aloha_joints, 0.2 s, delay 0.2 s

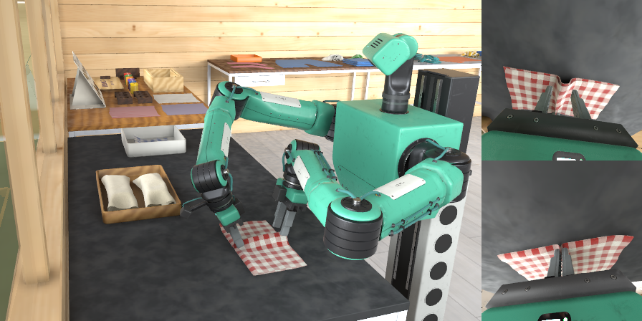R joints 105 4 -114 78 -49 81 62, 535 58 22, -39 0 -92, 1 -100 -1, 3. L joints 89 28 -86 133 78 -96 104, 414 58 46, 25 -1 -97, 0 100 -1, 39. Torso joints 493. Base. Camera 921 1135 649, -32 -89 -33, -94 33 2
[1.558, 0.492, -1.502, 2.317, 1.357, -1.678, 1.809, 0.35, 1.829, 0.077, -1.988, 1.370, -0.856, 1.413, 1.081, 0.03, 0.493, 0.000, 0.000, 0.000]

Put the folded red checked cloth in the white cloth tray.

[1.557, 0.495, -1.507, 2.305, 1.341, -1.676, 1.795, 0.35, 1.816, 0.064, -1.985, 1.322, -0.841, 1.449, 1.058, 0.02, 0.493, 0.000, 0.000, 0.000]
